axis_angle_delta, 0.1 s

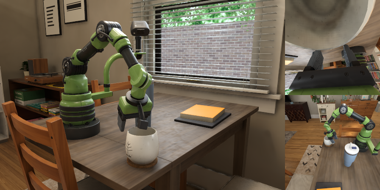R 297 9 96, -43 18 -88, -40 -92 0, 60. Camera 822 -532 340, -65 74 -19, 75 66 -1

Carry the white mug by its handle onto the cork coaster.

position: -0.4 0.3 3.9; rotation: 0.04 0.99 0.10 0.2
